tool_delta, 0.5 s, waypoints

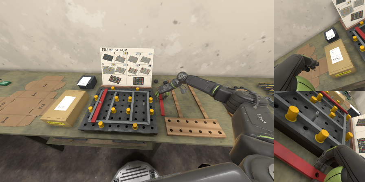R 190 547 458, -1 100 -3, -100 -1 6, 19, tips 15 31 123, 23 65 124, 5 65 124, -10 41 58, -21 40 53. L -473 212 120, 0 100 0, 18 0 -98, 96, tips 15 12 123, 21 -106 124, 4 -106 125, -13 -107 122, -28 -104 102. Base. Head -10 45. Camera 1390, 0 71 71, 100 0 0

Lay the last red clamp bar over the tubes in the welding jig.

R502501436498500500485t503529488i498486495m500487495r500501498l500502498 L500501500500500500500 B500501500 E504501
